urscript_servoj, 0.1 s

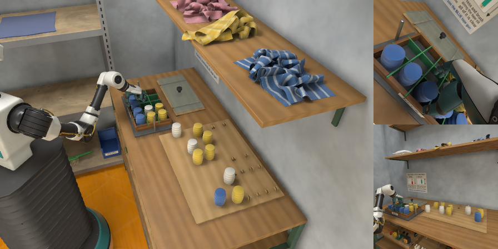R joints 41 -5 91 -25 -96 23, 591 -255 93, -1 -2 -100, 86 -52 0, 76, tips 15 1 125, 24 92 126, 6 92 125, -10 41 64, -22 39 58. Torso joints 319. Base. Camera -552 -1086 1116, 69 31 -65, 41 -91 0
servoj([0.7206, -0.0897, 1.5799, -0.4282, -1.6697, 0.3986])
rq_move(52)
set_thumb([0.015, 0.001, 0.125])
set_index([0.024, 0.092, 0.126])
set_middle([0.006, 0.092, 0.125])
set_ring([-0.010, 0.041, 0.064])
set_little([-0.022, 0.039, 0.058])
set_torso([0.319])
set_base([0.000, 0.000, 0.0000])

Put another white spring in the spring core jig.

servoj([0.7822, -0.0414, 1.6217, -0.3941, -1.7722, 0.3749])
set_index([0.024, 0.093, 0.126])
set_ring([-0.010, 0.041, 0.066])
set_little([-0.021, 0.039, 0.060])
set_base([0.000, 0.000, 0.0006])
